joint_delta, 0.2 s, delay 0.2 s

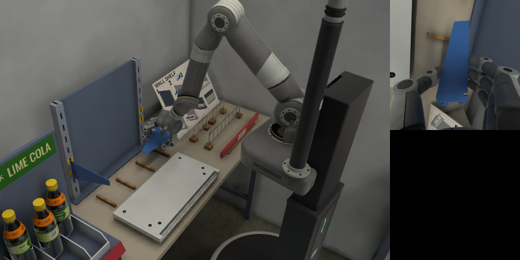R joints -20 38 -7 127 -29 -21 36, 584 166 113, 45 24 -86, 81 28 51, 53, tips 0 -38 176, 30 34 178, 0 37 178, -30 41 178. Torso joints 832. Base. Camera -408 1100 1159, 51 -62 -59, -76 -65 3

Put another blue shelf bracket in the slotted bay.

R531507459553485276450486t500525493i500489498m500486497r500483497 B500500500
